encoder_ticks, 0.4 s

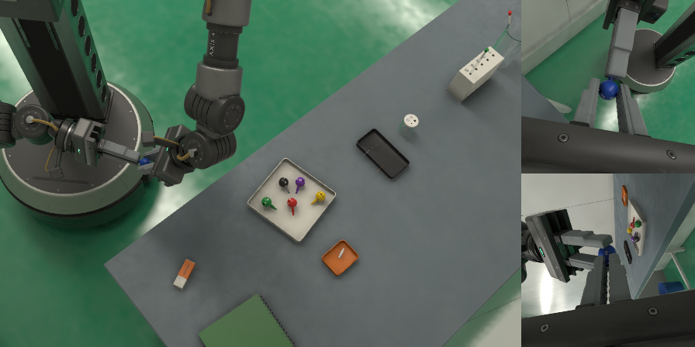R joints 71 -17 -111 79 16 -20 -18, 415 378 142, 20 97 -12, 4 -13 -99, 5. L joints -40 129 -3 103 -9 53 -138, 425 409 144, -12 -64 -76, -98 19 -1, 22. Torso joints 738. Camera 928 605 1246, -42 3 -91, -7 100 7
2855,1854,788,2949,2230,1824,1848,5,1596,3511,2015,3223,1947,2652,476,22,738

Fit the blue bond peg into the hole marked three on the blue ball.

2864,1862,779,2967,2238,1815,1853,0,1592,3508,2019,3225,1950,2653,478,0,739
